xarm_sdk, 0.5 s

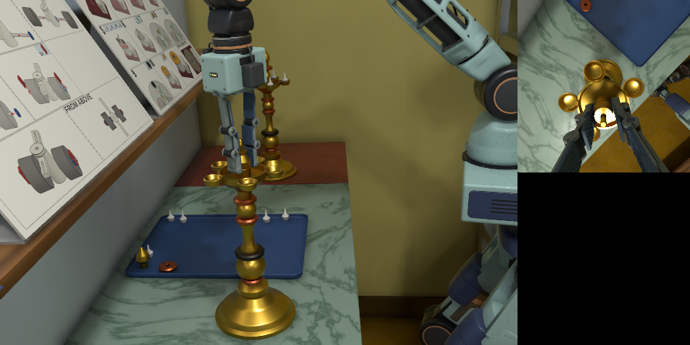R 461 372 323, 0 0 -100, -36 -93 0, 28. Base. Camera 111 1185 630, 34 -87 -36, -94 -34 -7
arm.set_servo_cartesian([461.1, 372.1, 323.3, -180.0, 0.0, -21.3])
arm.set_gripper_position(170)
base.move(0.0, 0.0, 0.0)

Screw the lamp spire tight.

arm.set_servo_cartesian([462.0, 375.1, 323.2, -179.5, 0.1, -81.1])
arm.set_gripper_position(0)
